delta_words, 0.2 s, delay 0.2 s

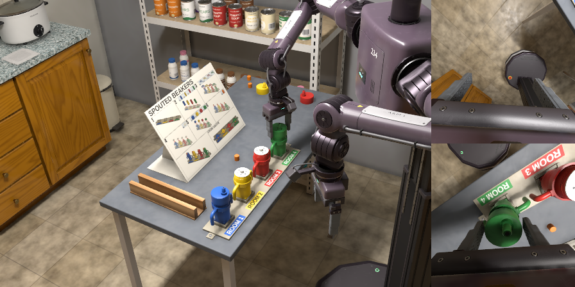R 149 1064 1560, 0 100 0, -86 0 -52, 69. L 201 884 924, 0 100 0, -12 0 99, 110. Base. Camera 1183, -5 58 82, 100 8 0

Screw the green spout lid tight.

R right 1 ccw 52 L right 0 B500500500
